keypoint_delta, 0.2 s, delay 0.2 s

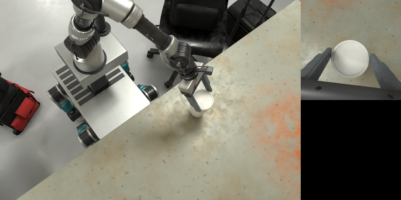R 221 1058 423, 43 87 -25, -50 0 -86, 94. Camera 2079, 0 93 37, 100 0 0

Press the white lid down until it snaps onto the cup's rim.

R500503500517500530483499471
